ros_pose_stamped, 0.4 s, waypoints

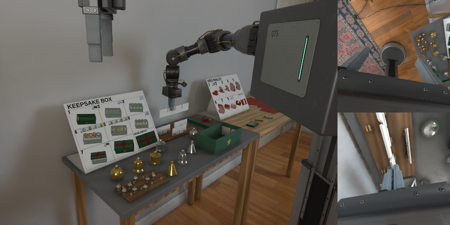R 349 -693 153, 0 -1 -100, -63 77 -1, 3. L 570 116 513, 1 0 -100, 0 -100 0, 110. Base. Camera 485 585 546, -9 -95 -31, -100 9 3
right_pose: {position: {x: 0.3488, y: -0.6933, z: 0.1525}, orientation: {x: 0.337, y: -0.942, z: 0.003, w: 0.000}}
right_gripper: {position: 0.0026}
left_pose: {position: {x: 0.5701, y: 0.1161, z: 0.5133}, orientation: {x: -1.000, y: 0.001, z: -0.003, w: 0.000}}
left_gripper: {position: 0.1100}
base: {forward: 0.0000, left: 0.0000, turn_left: 0.000}

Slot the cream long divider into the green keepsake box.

right_pose: {position: {x: 0.2163, y: -0.5850, z: 0.1416}, orientation: {x: 0.342, y: -0.940, z: 0.002, w: 0.000}}
right_gripper: {position: 0.0002}
left_pose: {position: {x: 0.5701, y: 0.1165, z: 0.5134}, orientation: {x: -1.000, y: 0.001, z: -0.003, w: 0.000}}
base: {forward: -0.0001, left: 0.0001, turn_left: 0.000}
